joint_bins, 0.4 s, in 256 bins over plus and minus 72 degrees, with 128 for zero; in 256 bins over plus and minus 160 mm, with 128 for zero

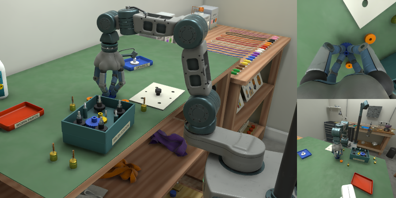R joints 14 -8 7 92 0 81 -88, 575 -75 1093, 0 0 -100, 12 99 0, 14, tips 0 -16 157, 16 0 157, 0 17 157, -17 0 157. Torso joints 594. Base. Camera 151 1064 1653, 21 -87 -44, -97 -25 5

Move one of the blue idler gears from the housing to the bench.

128 128 128 126 128 129 128 34 128 126 128 131 128 128 128 130 128 126 128 128 128 128 128 128
